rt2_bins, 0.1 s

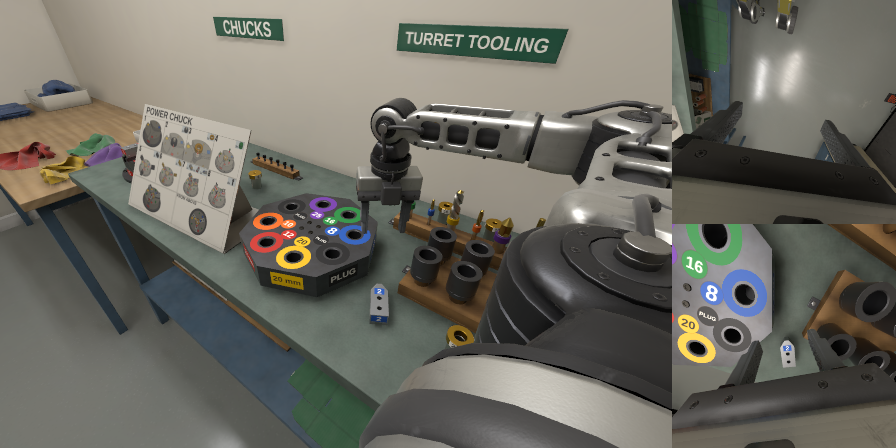R 320 -523 998, 0 -1 -100, -78 -62 0, 64. L 357 188 1307, 0 0 -100, 0 100 0, 110. Base. Head -53 36. Camera 93 -70 1359, 49 -65 -58, -79 -61 0

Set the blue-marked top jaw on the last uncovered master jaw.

0 119 143 122 128 128 123 107 128 128 128 128 128 128 0 128 128 128 128 128
